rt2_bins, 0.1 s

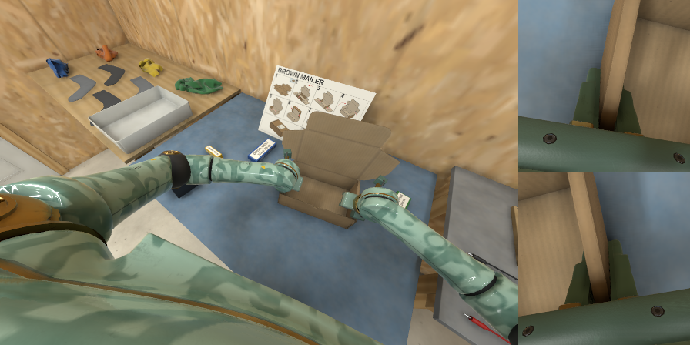R 512 -179 26, 48 -1 -88, -2 -100 0, 11. L 519 66 25, 49 -1 -87, -2 -100 0, 9. Base. Camera 130 27 598, 55 22 -80, 37 -93 0

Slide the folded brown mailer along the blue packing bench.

0 127 129 137 129 134 128 210 127 128 135 128 132 128 203 128 128 128
